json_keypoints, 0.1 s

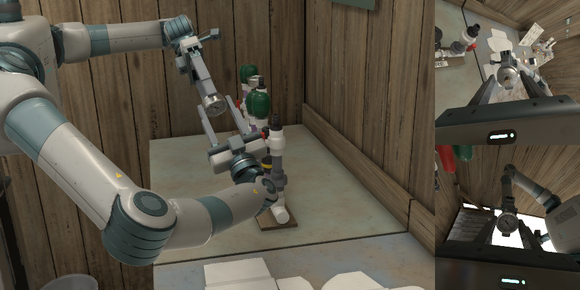R 515 -105 344, -21 79 57, -97 -10 -21, 60. L 511 -93 353, 20 -79 -58, -10 -60 79, 72. Base. Camera 375 -1248 682, 11 93 -36, 99 -14 -6
{"right": {"points": [540.0, -200.4, 275.2, 554.2, -100.8, 351.9, 476.4, -109.2, 335.5]}, "left": {"points": [486.4, 2.1, 421.6, 505.9, -120.6, 389.0, 515.5, -65.3, 316.2]}, "base": [0.0, 0.0, 0.000]}

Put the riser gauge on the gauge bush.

{"right": {"points": [546.9, -228.0, 255.3, 556.1, -129.0, 331.0, 488.1, -136.3, 316.5]}, "left": {"points": [486.3, 2.1, 421.5, 505.8, -120.7, 388.8, 515.4, -65.3, 316.1]}}
